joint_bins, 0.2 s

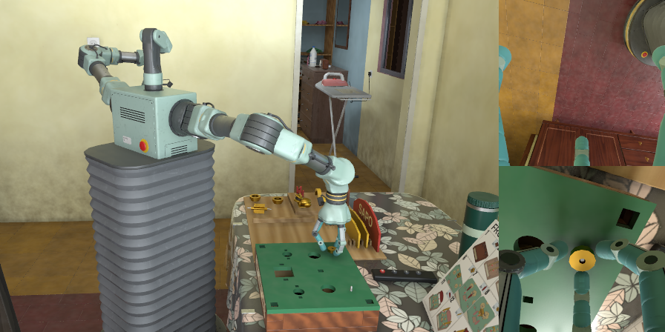R joints 67 111 -97 97 -104 71 -157, 171 -665 97, 0 0 -100, 53 -85 0, 34, tips 0 -25 147, 21 13 147, -22 12 147. L joints -5 115 6 103 -97 102 -107, 361 502 338, 0 0 -100, 0 -100 0, 142, tips 0 82 147, 71 -41 147, -71 -41 147. Torso joints 370. Base. Camera -886 -1298 737, 70 65 -30, 68 -73 1

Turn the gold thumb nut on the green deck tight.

130 128 125 127 129 125 152 41 128 133 128 124 125 128 132 125 128 128 128 128 128 128 128 128 255 128 128 128 128 128 128 128 128 128 128 128 128 128
